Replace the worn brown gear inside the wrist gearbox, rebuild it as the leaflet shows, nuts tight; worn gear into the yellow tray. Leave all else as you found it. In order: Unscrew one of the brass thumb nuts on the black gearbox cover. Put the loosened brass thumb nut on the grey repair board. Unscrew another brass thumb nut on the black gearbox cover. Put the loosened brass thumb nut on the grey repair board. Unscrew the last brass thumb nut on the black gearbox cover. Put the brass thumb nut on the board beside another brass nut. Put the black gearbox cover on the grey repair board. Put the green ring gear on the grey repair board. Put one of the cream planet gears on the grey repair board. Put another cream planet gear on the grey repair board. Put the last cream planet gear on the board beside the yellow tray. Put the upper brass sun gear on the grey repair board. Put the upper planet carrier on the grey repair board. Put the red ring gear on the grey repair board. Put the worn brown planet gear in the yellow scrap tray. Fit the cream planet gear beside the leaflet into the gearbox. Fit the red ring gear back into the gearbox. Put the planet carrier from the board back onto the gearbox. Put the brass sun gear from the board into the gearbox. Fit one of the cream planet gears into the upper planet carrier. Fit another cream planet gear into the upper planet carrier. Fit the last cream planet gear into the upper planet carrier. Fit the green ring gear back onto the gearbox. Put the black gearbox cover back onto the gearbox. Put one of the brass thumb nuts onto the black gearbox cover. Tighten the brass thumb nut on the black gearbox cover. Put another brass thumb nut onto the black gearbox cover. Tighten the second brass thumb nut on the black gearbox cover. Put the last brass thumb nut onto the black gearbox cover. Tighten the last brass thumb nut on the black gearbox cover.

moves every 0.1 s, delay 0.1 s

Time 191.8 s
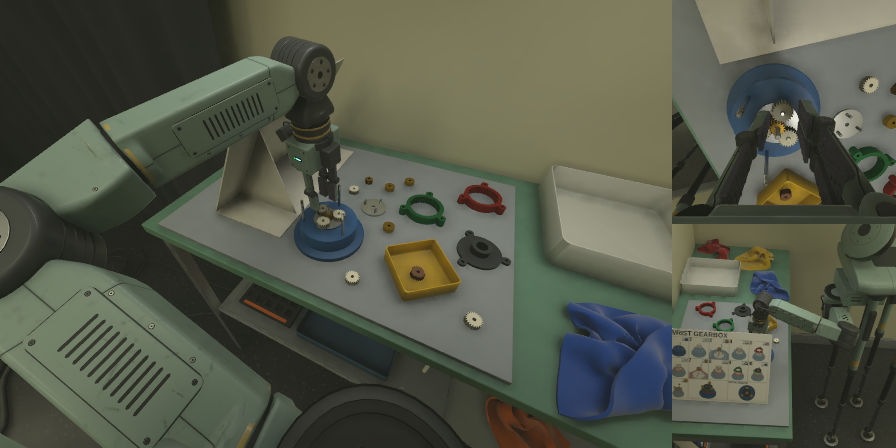C545 R490589360506599508562490578032e429549287 E518545

R513471503500503500500e512487510
R528479507500506500540
R545490512499510502540
R558497514498513503540
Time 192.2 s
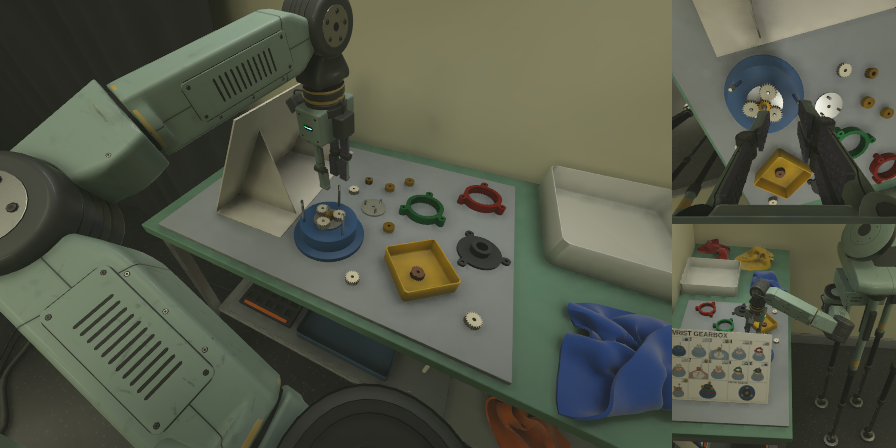C545 R501579363506600507568491573035e437543296 E518545

R564504515497514504540
R564509515497514504540
R564513515497514503540
R563515515497513502540
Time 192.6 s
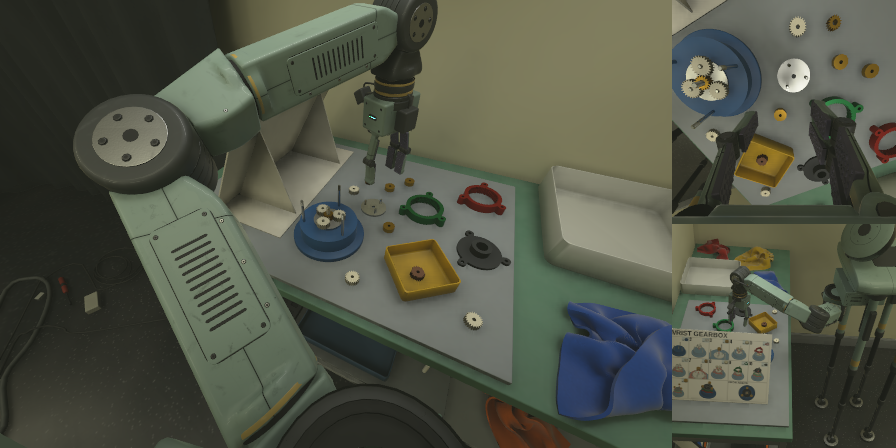C545 R528582369501600501582499557068e458541314 E518545

R564517516499514501540
R564519516501514500540
R564520516501514500532
R564521516501514499500
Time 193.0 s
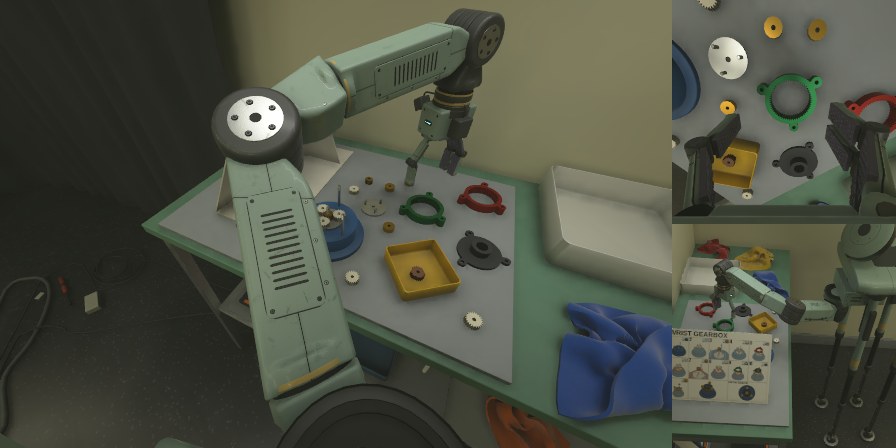C545 R556590376499600499592501539103e482546328 E518545

R562521516501514499500
R560520515501514499500
R552519513501514500500
R540518511501513500500
